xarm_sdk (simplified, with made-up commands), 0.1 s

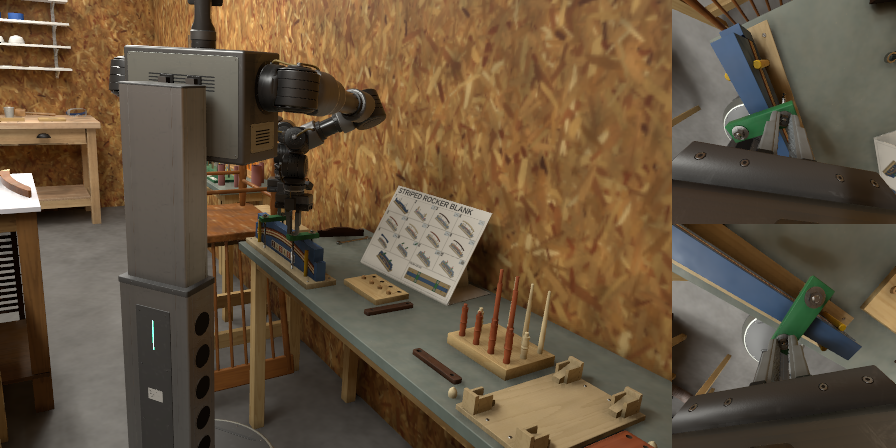R 353 -120 148, 0 -1 -100, 12 -99 1, 14. L 547 20 148, 0 0 -100, 33 -94 0, 14. Base. Camera -1223 -903 667, 89 36 -27, 39 -92 5
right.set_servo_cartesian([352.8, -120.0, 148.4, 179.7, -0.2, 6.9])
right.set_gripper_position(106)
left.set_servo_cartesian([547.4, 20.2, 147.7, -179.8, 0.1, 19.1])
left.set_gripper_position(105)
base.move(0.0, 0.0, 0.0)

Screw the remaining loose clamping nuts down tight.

right.set_servo_cartesian([352.8, -119.2, 147.3, 179.7, -0.1, 4.6])
right.set_gripper_position(0)
left.set_servo_cartesian([547.4, 20.1, 147.5, -179.8, 0.1, 19.0])
left.set_gripper_position(0)
